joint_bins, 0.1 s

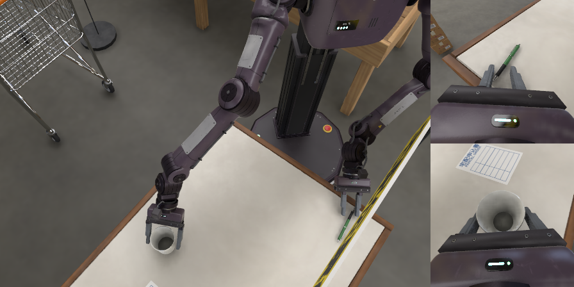R joints 65 24 133 38 25 -29 38, 581 -640 55, 69 -21 -69, -30 -96 0, 90. L joints 25 15 -84 66 37 -32 -129, 542 -3 15, 84 -15 -51, -18 -98 0, 35. Torso joints 844. Camera 922 -468 1343, -47 2 -88, 11 99 -3

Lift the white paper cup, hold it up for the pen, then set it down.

127 129 128 125 128 128 128 200 128 128 128 127 127 129 129 71 128
